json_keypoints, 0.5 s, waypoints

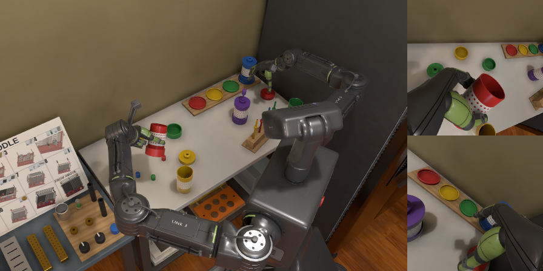R 349 -649 960, 4 10 -99, 96 -28 1, 95, tips 15 -9 124, 24 100 126, 6 103 126, -10 41 65, -22 39 60. L 516 -75 1049, -62 -50 -61, -79 38 48, 51, tips 14 -12 125, 23 -78 125, 5 -79 125, -10 -42 56, -22 -42 51. Base. Camera -28 694 2148, 28 -60 -75, -88 -48 5
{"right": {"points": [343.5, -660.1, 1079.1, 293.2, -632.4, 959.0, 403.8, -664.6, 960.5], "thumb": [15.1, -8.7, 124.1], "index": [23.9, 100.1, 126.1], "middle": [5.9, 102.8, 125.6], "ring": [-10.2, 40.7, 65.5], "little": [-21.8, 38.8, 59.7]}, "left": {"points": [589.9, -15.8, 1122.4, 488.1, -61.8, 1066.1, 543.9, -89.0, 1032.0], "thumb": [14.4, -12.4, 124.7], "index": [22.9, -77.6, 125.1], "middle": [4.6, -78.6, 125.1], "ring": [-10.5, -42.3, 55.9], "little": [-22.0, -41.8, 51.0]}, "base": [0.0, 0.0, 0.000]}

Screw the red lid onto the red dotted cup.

{"right": {"points": [323.4, -723.7, 1013.9, 272.6, -697.2, 893.8, 375.7, -748.7, 894.1], "thumb": [14.7, -9.7, 124.1], "index": [24.0, 102.0, 126.0], "middle": [5.7, 103.0, 125.6], "ring": [-10.3, 40.8, 65.6], "little": [-21.3, 39.3, 59.3]}, "left": {"points": [590.2, -15.9, 1122.2, 494.4, -64.8, 1062.3, 538.0, -86.0, 1035.5], "thumb": [19.4, -72.4, 96.7], "index": [20.5, -44.6, 115.1], "middle": [5.6, -46.6, 113.1], "ring": [-10.5, -43.3, 55.9], "little": [-21.4, -41.3, 51.8]}}
